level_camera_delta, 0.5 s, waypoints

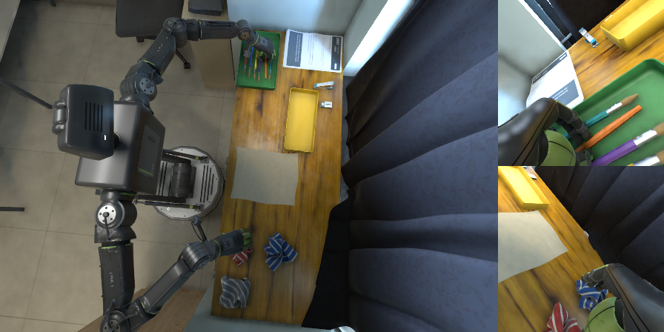R -63 970 -74, -1 100 0, 96 1 27, 96, tips 15 -12 123, 21 106 124, 4 106 125, -13 107 122, -28 104 102. L 84 1152 791, 4 100 1, -100 4 3, 11, tips 15 -33 124, 24 -59 125, 6 -59 125, -10 -40 66, -22 -39 60. Base. Camera 1922, 0 98 20, 100 0 0

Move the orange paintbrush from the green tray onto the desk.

R500500500 L500502500500500500489t501493499i500502500m500504499r500500497l501500498 B500500500
